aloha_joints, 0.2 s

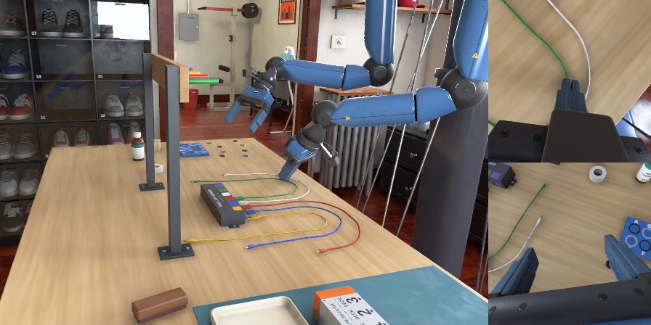R joints 27 -12 108 33 -69 116, 465 -285 131, 62 26 -75, 50 -86 11, 94. L joints -40 -3 83 11 -51 -22, 391 -86 17, 28 -43 -86, -84 -55 0, 1. Torso joints 761. Base. Camera 877 985 407, -31 -91 -29, -95 31 3
[-0.690, -0.054, 1.449, 0.195, -0.889, -0.384, 0.01, 0.470, -0.214, 1.884, 0.574, -1.207, 2.025, 1.00, 0.761, 0.000, 0.000, 0.000]

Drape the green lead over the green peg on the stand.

[-0.689, -0.057, 1.474, 0.189, -0.909, -0.379, 0.00, 0.470, -0.214, 1.885, 0.574, -1.208, 2.026, 1.00, 0.761, 0.000, 0.000, 0.000]
